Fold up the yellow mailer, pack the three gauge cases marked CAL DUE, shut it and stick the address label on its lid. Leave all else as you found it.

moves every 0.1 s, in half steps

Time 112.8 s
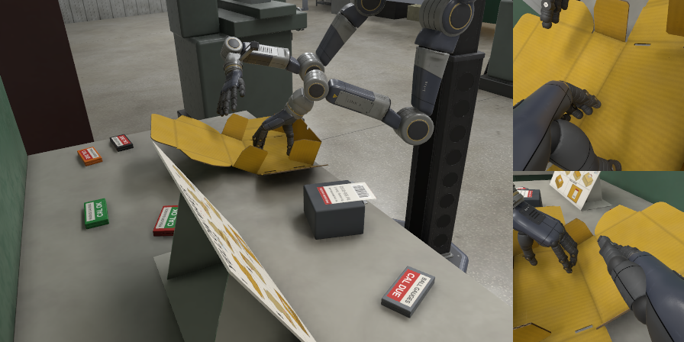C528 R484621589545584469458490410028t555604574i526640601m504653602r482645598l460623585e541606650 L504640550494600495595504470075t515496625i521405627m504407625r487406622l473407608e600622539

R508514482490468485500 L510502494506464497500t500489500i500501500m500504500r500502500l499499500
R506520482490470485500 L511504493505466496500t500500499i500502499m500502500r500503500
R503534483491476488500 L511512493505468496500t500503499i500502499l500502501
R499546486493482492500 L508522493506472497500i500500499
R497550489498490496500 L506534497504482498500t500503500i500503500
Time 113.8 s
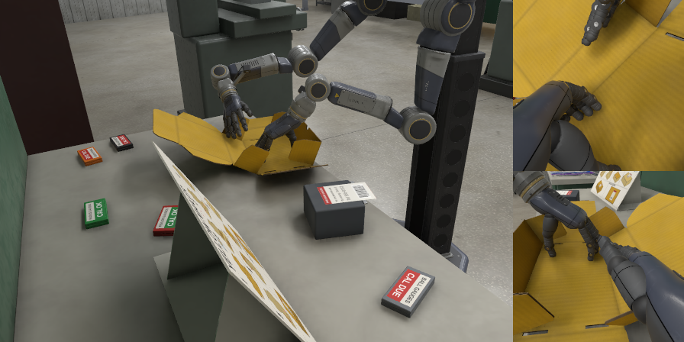C528 R487637585557578475479484403028t555604574i526640601m504653602r482645598l460623585e533598643 L505644548499600500600501502075t514500624i521409626m504410625r487408622l472408608e603623540

R526518494495502529500 L510538499t502496501
R527520493494502531500 Lt502495501
R528520491496504528500 Li500501499m499499501
R527518493500506521500 Lt502495501
R521514496501504510500 Lt503494501
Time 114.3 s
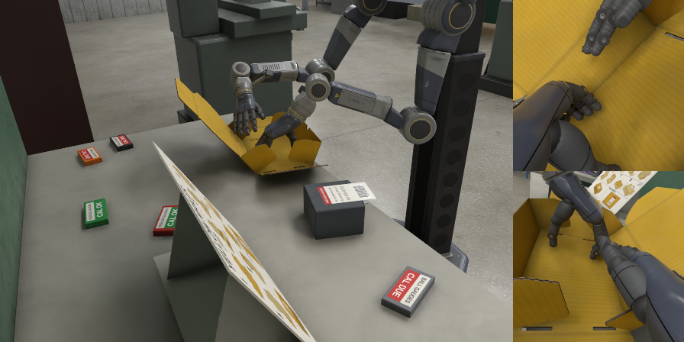C528 R492640584530590469482474405028t555604574i526640601m504653602r482645598l460623585e549612647 L505644548499600500600501501075t514499624i521410625m504409625r487408622l472408608e603623540

hold
Lt503494502i500499501
R502508497
R505508496 Lt503493501
R515508497501500494500 Lt502496501m500500501
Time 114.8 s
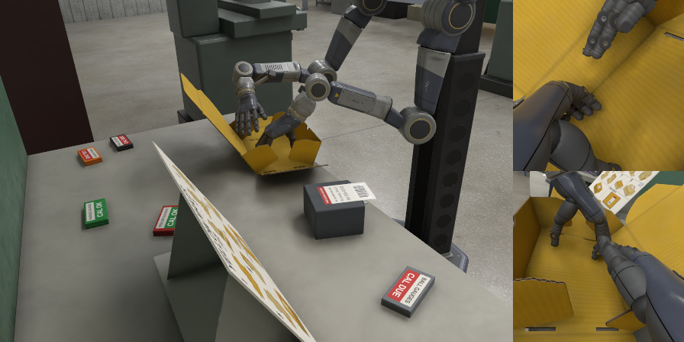C528 R493640584530590469482474405028t555604574i526640601m504653602r482645598l460623585e550613648 L505644548499600500600501501075t514499625i521409626m504409625r487408622l472408608e602623540

R528508500501498491500 Lt502493500i500503500m500502500
R535508504500494488500l500498502 Lt501486500i500507500m500504500
R535510507498488487500 Lt501482500i500508500m500505500
R533512510494482487500l500499501 Lt501484500i500506500m500504500
R530514513492480486500l499501498 Lt501488500i500503500m500502500
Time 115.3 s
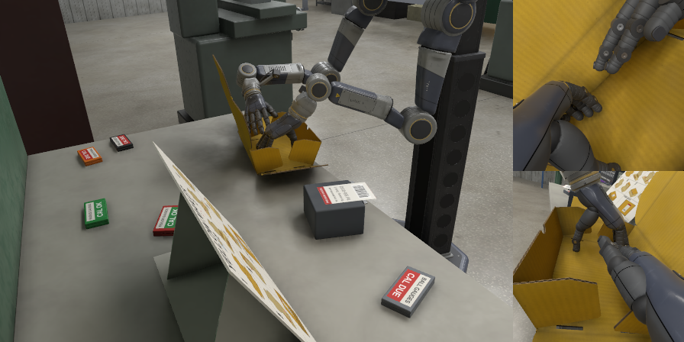C528 R501640585536588470488472405028t555604574i526640601m504653602r482645598l460621587e554615648 L506644548499600500600501501071t514498624i521413626m504411625r487408622l472408608e603623540

R520514509494486487500 Lt501491501i500501500
R510512503496492491500l500501498 Lt501494501i500500501m500500501
R504512500l500501498 Lt501495501i500499500
Rl500500499 Lt501496501m500499501
R499510497502498492500 Lt501497501i500498500
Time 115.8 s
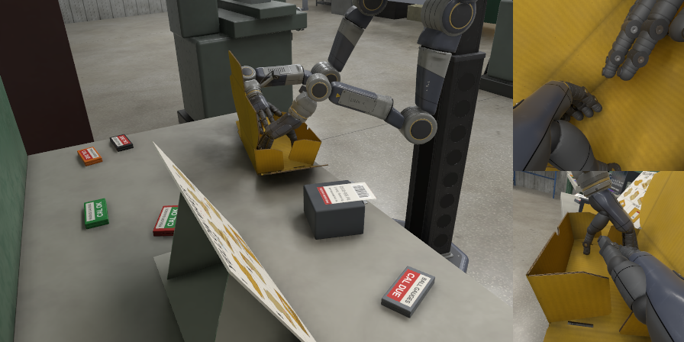C528 R505641587541586469494468405028t555604574i526640601m504653602r482645598l460622584e554615649 L505644548499600500600501502071t514498624i521412626m504412625r487408622l472408608e603623540

Li500498500m500498500
hold
Lt501498500
Rl500500501
R498512499
R498514499l501500501 L507536500t501498501
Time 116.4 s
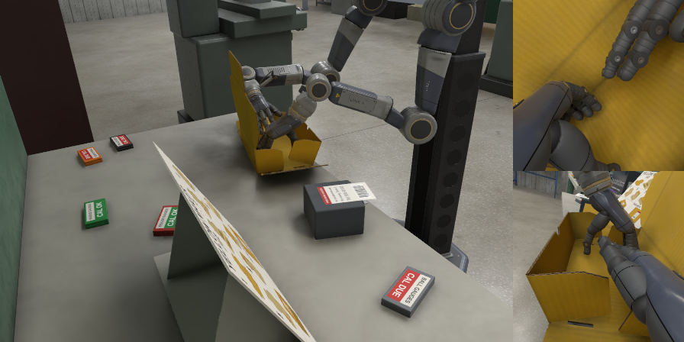C528 R505641587541586469495469405028t555604574i526640601m504653602r482645598l460623585e553615648 L506644548499600500600501502072t514498624i521410626m504411625r487408622l472408608e603623540

Rl501500501 L507518500
L507496500
L507456500
L506416497
Rl500501499 L511404497503502506500t500501500i500499500l500499500
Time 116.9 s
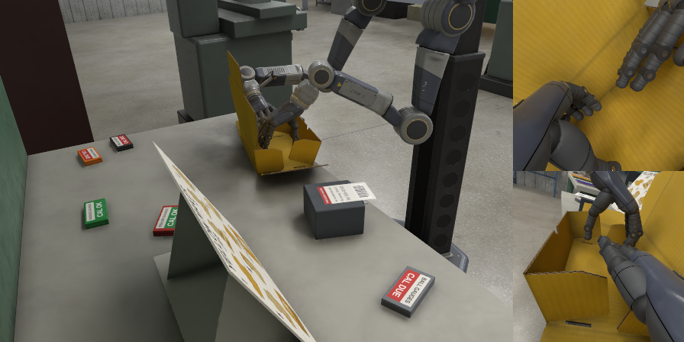C528 R504641587540586469495469405028t555604574i526640601m504653602r482645598l461623586e554615649 L507632548498600500600502501071t515496625i521410626m504409625r487408622l472408608e600622540

Rl499501499 L519414495508502507500t500503500i500497500m500497500r500498500l500498499
Ri500503496 L529440489512504511500t500504500i500496500m500496500r500497500l500497499
Rl500499501 L538466487516504516500t500505500i500496500m500495500r500496500l500495498
Rl500498502 L543486486518504517500t500505500i500496500m500496500r500495500l500495498
L543494486518506520500t500505500i500495500m500496500r500495500l500496498
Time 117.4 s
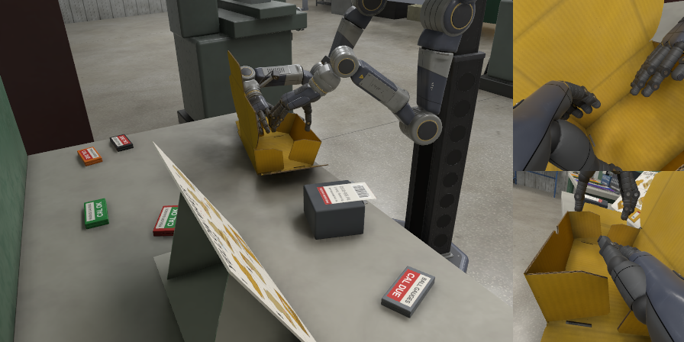C528 R504641587540586469495469405029t555604574i526641601m504653602r482645598l460622586e554615649 L516620545484598514599516499084t515503625i521404626m504404625r487403622l472403606e606623541

Rl500500499 L543498486520506521500t500504500i500495500m500496500r500495500l500496498
Rl500501498 L543498486521504519500t500504500i500496500m500495500r500496500l500496498
Rl500502498 L543500486519504518500t501504499i500497499m500495500r500496500l499495498
L543502486518504520500t501504499i500497499m500495500r500496500l499496498
L540506486519504523500t500504499i500496499m500496500r500496500l500496498
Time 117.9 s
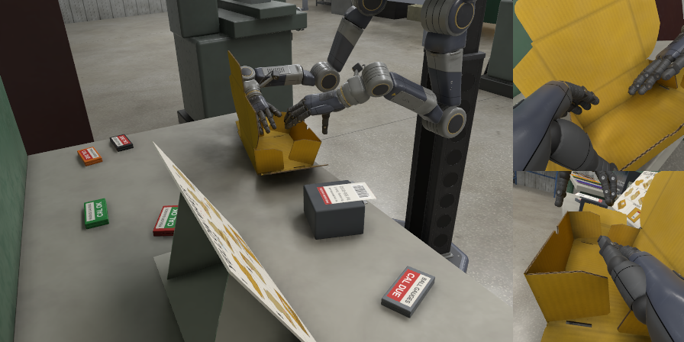C528 R504641587540586469495469405029t555604574i526641601m504653602r482645598l460624584e554615649 L527619542466589532593536499096t515509624i521397625m504396625r487396622l472398604e626623550

L532514484518500524500i500496499m500497500r500496500
Rl500501499 L514534483512494523500m500498500l500498499
L496548484508488523500
L479542485503488515500
Rl500499500 L466528487500492507500
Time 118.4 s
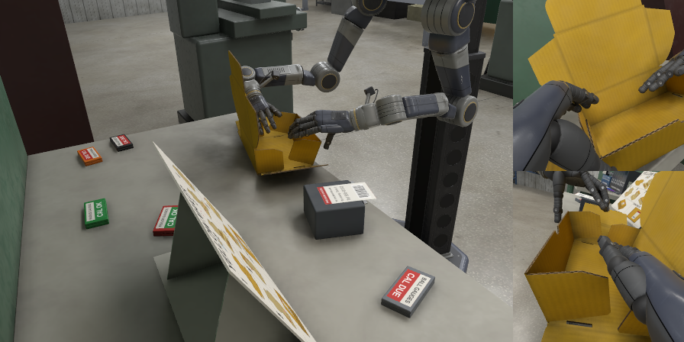C528 R504641587540586469495469405029t555604574i526641601m504653602r482645598l460625583e553615649 L527627538448578535585552509096t515512623i521396625m504394625r487393622l472395602e639620560

Rl500499501 L459512490
Rl500500499 L463506492
Rl500498501 L477502496
R504508500l500498502 L493500500
Rl500499500
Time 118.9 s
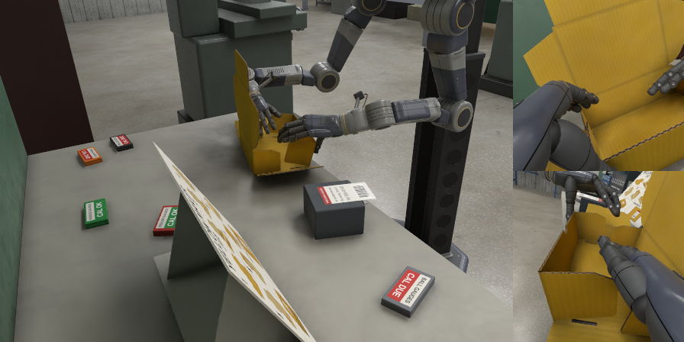C528 R504642587541586470495469405029t555604574i526641601m504653602r482645598l460622585e553615649 L520629536448578535584553510096t515512623i521396625m504394625r487393622l472395602e634622556

Rl500501499
Rl500501500 L500500500
Rl500502499
Rl500499501
Rl500498502
Rl500498503
Rl500498503 L498500499
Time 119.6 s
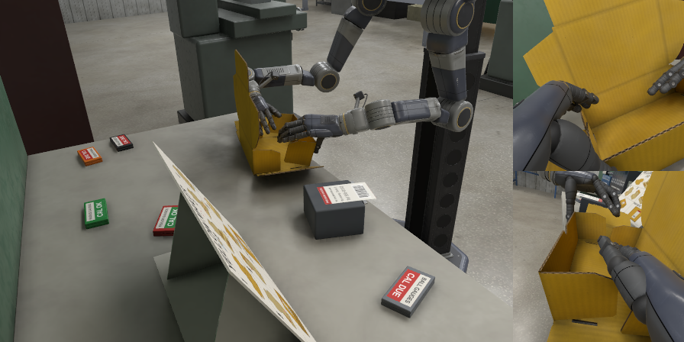C528 R504641587541586470495469405029t555604574i526641600m504653602r482645598l460623586e553615649 L520629536447578535584553510096t515512623i521396625m504394625r487393622l472395602e634622556

Rl500499501 Lt501500500
Rl500498502
Rl500499500
Rl500501499
Rl500502498
Rl500502498
Rl500501499
Rl500501499
hold
Rl500500499
Rl500500499
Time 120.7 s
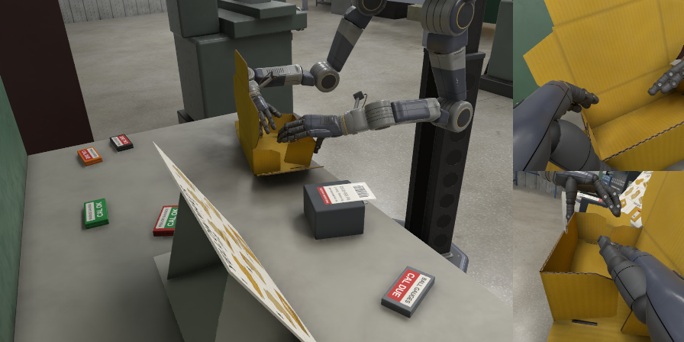C528 R504641587541586470495469405029t555604574i526641600m504653602r482645598l460623585e553615649 L520629536447578535584553510096t516512623i521396625m504394625r487393622l472395602e633622556

hold
Rl500500501
Rl500500501
hold
Rl500500499
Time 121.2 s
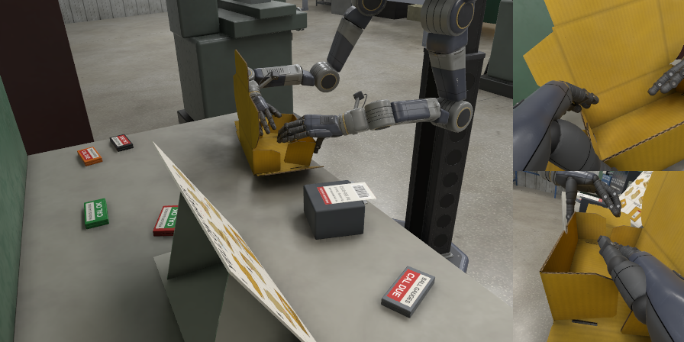C528 R504641587541586470495469405029t555604574i526641600m504653602r482645598l460623585e553615649 L520629536447578535584553510096t516512623i521396625m504394625r487393622l472395602e633622556

L502498501
Rl500499500
hold
Rl500501500
Rl500502499
Rl500500501
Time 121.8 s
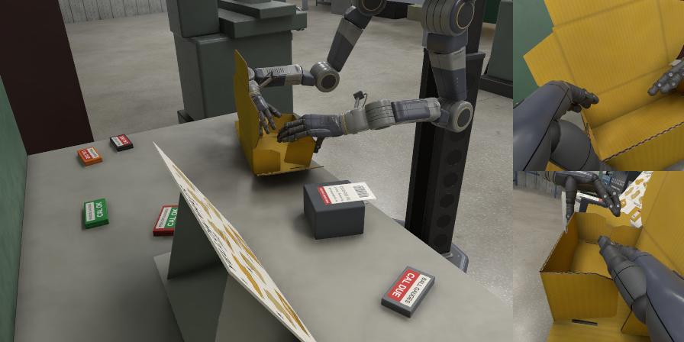C528 R504641587541586470495469405029t555604574i526641600m504653602r482645598l460624584e553615649 L520628536447578535584553510096t516512623i521396625m504394625r487393622l472395602e633622556

Rl500500499
Rl500499501
Rl500499501
Rl500500499
hold
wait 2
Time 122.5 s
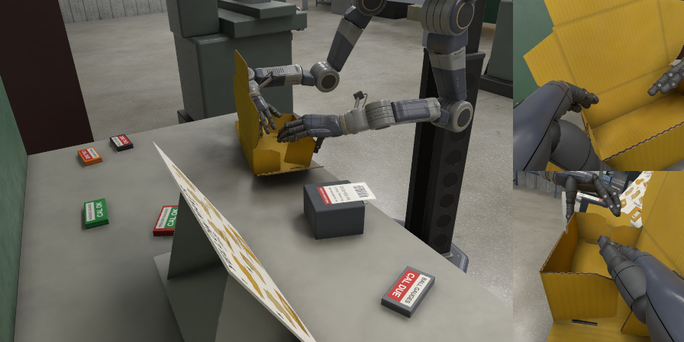C528 R504641587541586470495469405029t555604574i526641600m504653602r482645598l461621588e553615648 L520628536447578535584553510096t516512623i521396625m504394625r487393622l472395602e633622556

Rl499502496
Rl499502496
Rl499502495
Rl499503494
Rl499503494
Rl499502495
Ri501503496
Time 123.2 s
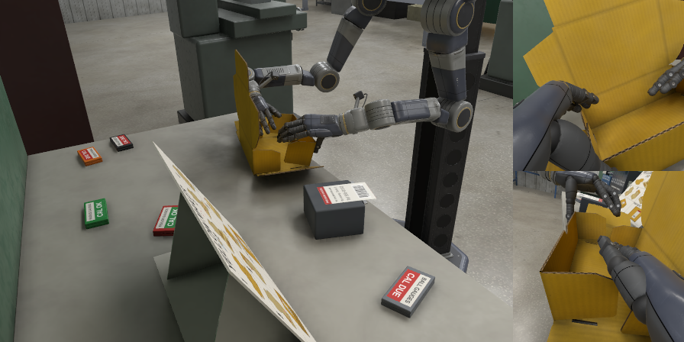C528 R504642587541586470495469405029t555604574i526641600m504653602r482645598l459625581e553615649 L520628536447578535584553510096t516512623i521396625m504394625r487393622l472395602e633622556

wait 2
Rl501500501
Rl501500502
hold
Rl500499502
Rl500499502
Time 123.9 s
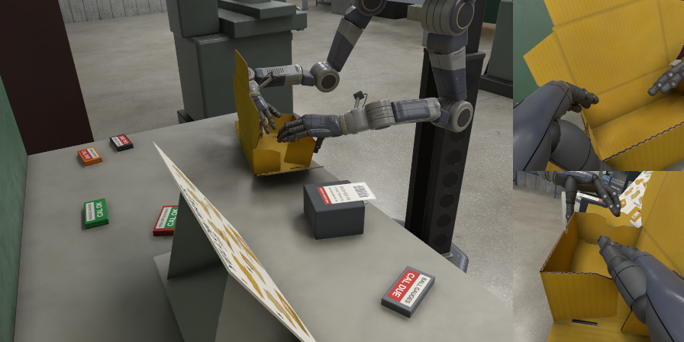C528 R504641587541586470495469405029t555604574i527641600m504653602r482645598l460624582e553615649 L520628536447578535584553510096t516512623i521396625m504394625r487393622l472395602e633622556

Rl500499502
Rl500499502
Rl500499502
Rl500499502
Rl500499502
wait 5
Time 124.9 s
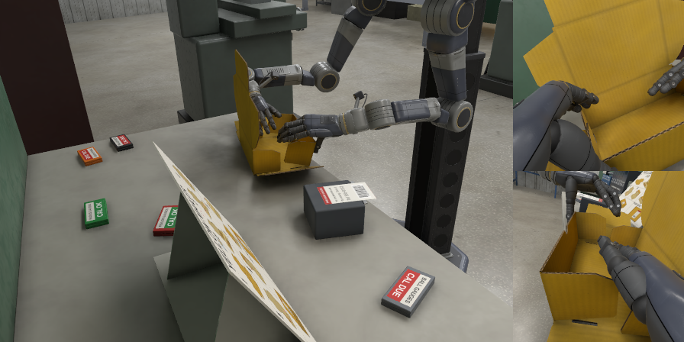C528 R504641587541586470495469405029t555604574i527641600m504653602r482645598l460624584e553615649 L520628536447578535584553510096t516512623i521396625m504394625r487393622l472395602e633622556

Rl500501499
hold
Rl500501499
Rl500501499
hold
Rl500499501
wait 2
Rl500500499
hold
Rl500499500
Rl500499501
Rl500499501
Rl500499501
Rl500499501
R503510499
R500514500
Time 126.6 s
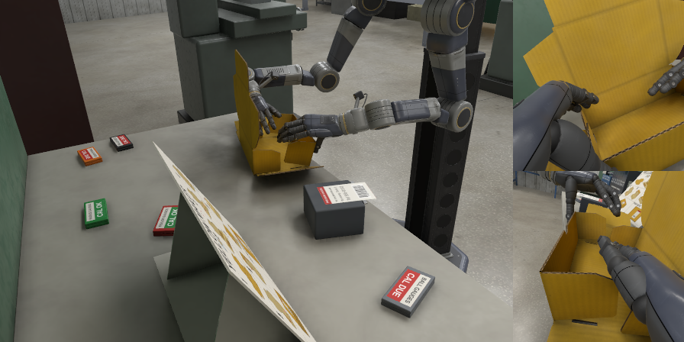C528 R504642587541586470495469405029t555604574i527642599m504653602r482645598l460621586e553615648 L520628536447578535584553510096t516512623i521396625m504394625r487393622l472395602e633622556

R498520499l500500501 L500498500
L499490502500502500500
L496486502
Rl500502498 L488490497
L481498496
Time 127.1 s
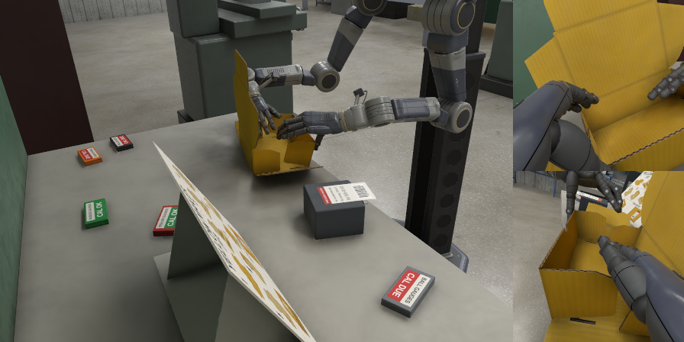C528 R503642587539587469496468405029t555604574i527642599m504653602r482645598l460622586e553615648 L519626536448578535584553509096t516512623i521396625m504394625r487393622l472395602e632622555

L487500499
Rl500501498 L493500500t499500500
L497500501
Rl500500499
Lt500498500
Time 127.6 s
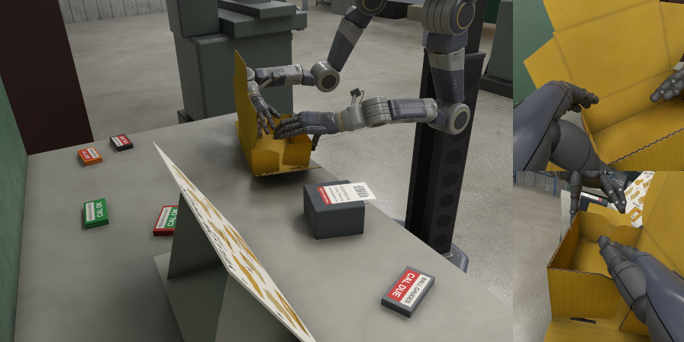C528 R503642587539587469496468405029t555604574i527642599m504653602r482645598l460624584e553615648 L518626536448578536584553509096t515513623i521396625m504394625r487393622l472395602e630623554

hold
Rl500498503 Lt500499500
hold
Rl499500501 L498500499
hold
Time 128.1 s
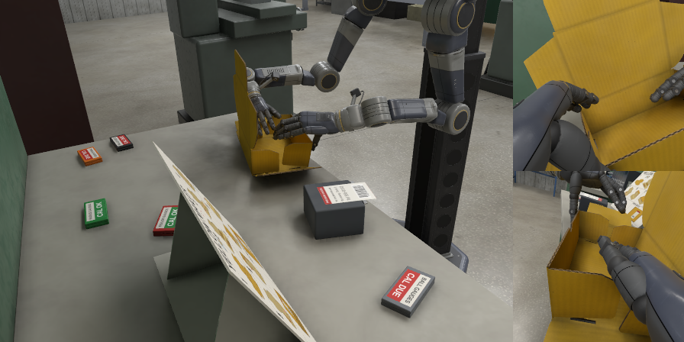C528 R503642587539587469496468405029t555604574i527642599m504653602r482645598l460623585e553615648 L517626536448577535584553509096t515512623i521396625m504394625r487393622l472395602e630623554

L498502499
hold
Rl500499501
hold
Rl501499501
Rl500500499 Lt500499500
Rl500501498
Lt501499500
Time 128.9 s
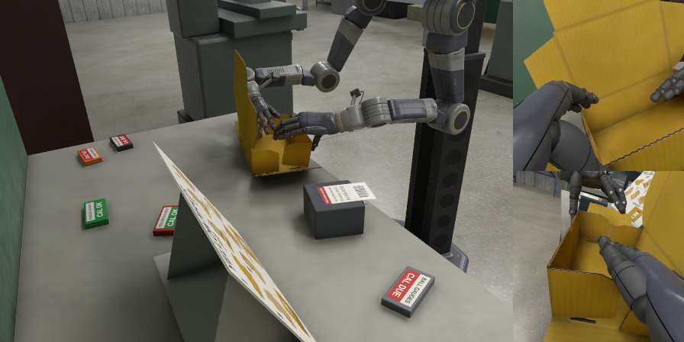C528 R503642587539587469496468405029t555604574i527642599m504653602r482645598l460623585e553615648 L517626536448578535584553509096t515512622i521396625m504394625r487393622l472395602e630623554

Rl501500500
Rl500501500 Lt501499500
Lt500498500
Lt500496501
Rl500499501
Rl501498503
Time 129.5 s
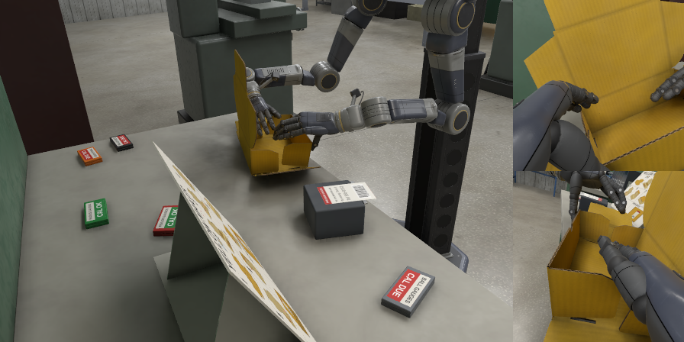C528 R503642586539587469496468405029t555604574i527642599m504653602r482645598l460624584e553615648 L517626536448577535584553509096t515510623i521396625m504394625r487393622l472395602e630623554

Rl500498502
Rl500499501
Rl500499501
Rl500501499
Rl500501498
hold
Rl499501498
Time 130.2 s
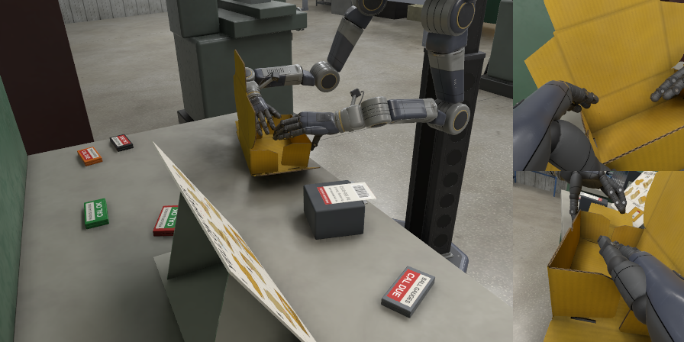C528 R503642587539587469496468405029t555604574i527642599m504653602r482645598l460623585e553615648 L517626536448578535584553509096t515509623i521396625m504394625r487393622l472395602e630623554

Ri500503497l499500499
hold
hold
Rl501499501
Ri500499500
hold
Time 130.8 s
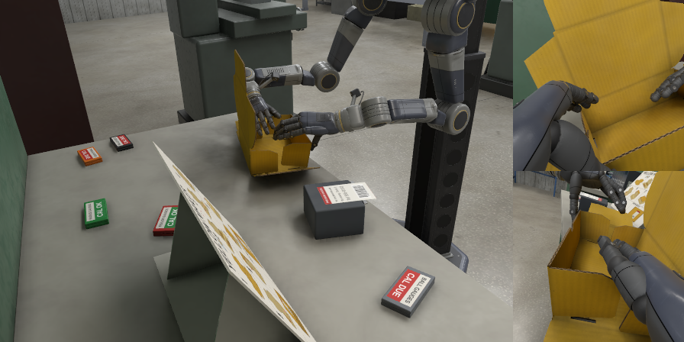C528 R503642587539587469496468405030t555604574i527644596m504653602r482645598l460622585e553615648 L517626536448578535584553509096t515509623i521396625m504394625r487393622l472395602e630623554

Ri500499501l500500501
Lt501499500
hold
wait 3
Rl500501500
hold
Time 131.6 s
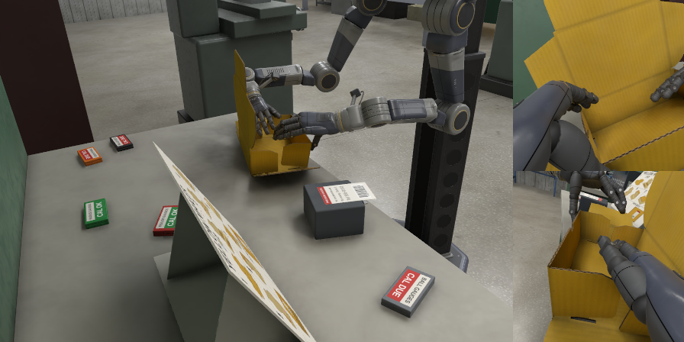C528 R503642586539587469496468405030t555604574i527643597m504653602r482645598l460623585e553615648 L517626536448577535584553509096t516509623i521396625m504394625r487393622l472395602e630623554

hold
hold
Rl499500499
hold
R503516502l499501498 Lt500499500
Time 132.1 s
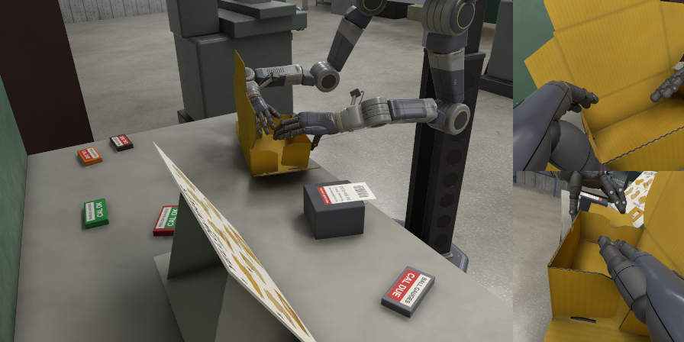C528 R503642587539587469496468405030t555604574i527643597m504653602r482645598l460623584e553615648 L517626536448577535584553509096t516509623i521396625m504394625r487393622l472395602e630623554

Rl500500499
hold
Rl500500501
Rl500501499
Rl500500501
Rl501497503
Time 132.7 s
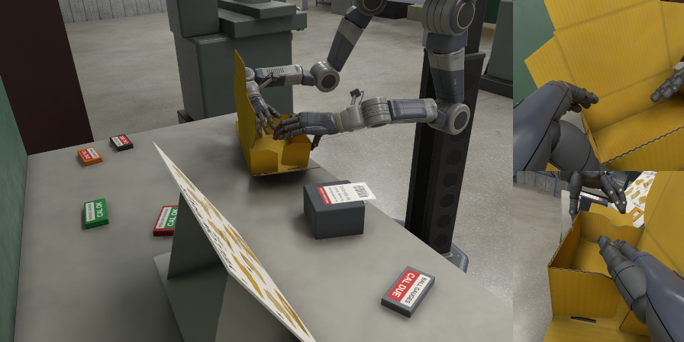C528 R503642587539587469496468405030t555604574i527643597m504653602r482645598l460623585e553615648 L517626536448577535584553509096t516509623i521396625m504394625r487393622l472395602e630623554

Rl500499500
Rl501498501 Lt499499500
R502518501501500491500l500501499 L496500500
R500522500499500497500l501500500 L493500500
R500524500499500502500l500501500 L491500499
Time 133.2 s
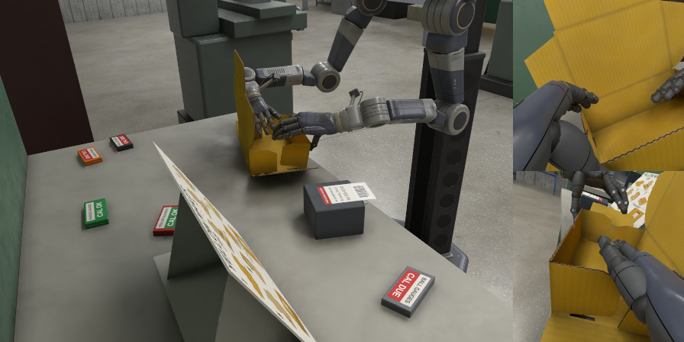C528 R503643586536588469497468405030t555604574i527643597m504653602r482645598l461622586e554615649 L517626536448578535584553509096t515509622i521396625m504394625r487393622l472395602e630623553

R497526501500500504500l500501499 L489502498
R497528501500500504500l499501499 L491502499t501499501
R497530501499500506500l500498502 L495502501
R496530500498500503500t499501500l499501498 L496502500
R497532501500500500500
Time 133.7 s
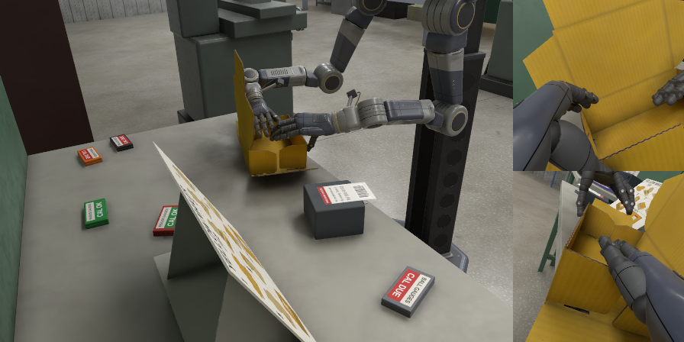C528 R500645586522591466503465406029t554605574i527643597m504653602r482645598l461621588e556616649 L515627536448578536584553509096t515508623i521396625m504394625r487393622l472395602e628623552

R499534502499502497500t501500500l499503495 Lt500501500
R502534501t502499500l499503495 L497502501t500504500
Rt502499501l499503495
R503532502l499502495
Rt503498501l499502495
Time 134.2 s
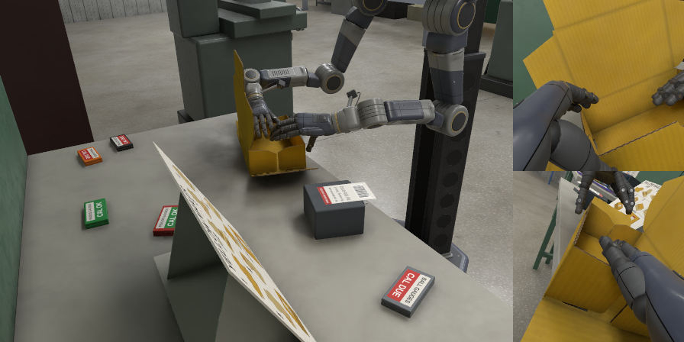C528 R499646586518592465503464407029t553605574i527643597m504653602r482645598l460622586e557617649 L515627536448577535584553509096t515512623i521396625m504394625r487393622l472395602e628623552

Rl499502495
Rl500502495
Rt506497500l500502494
Rl500503494
Rt505498501l499502495
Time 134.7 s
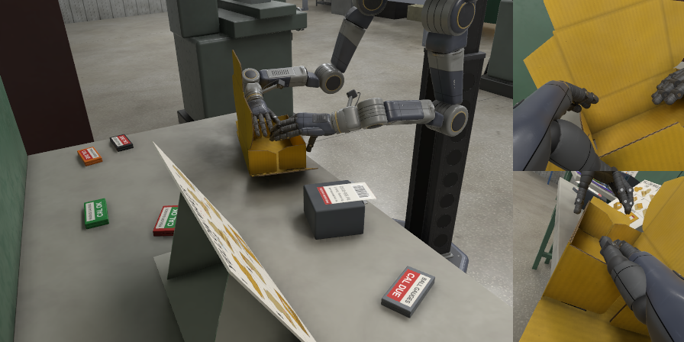C528 R499646586519592465502464407029t554604574i527643597m504653602r482645598l460625581e557617649 L515627536448577535584553509096t515512623i521396625m504394625r487393622l472395602e628623552

R507534500503498488500l499501496
hold
Rt504498500l500500499
Rt505498500l500500501
Rt504498500l500499503
hold
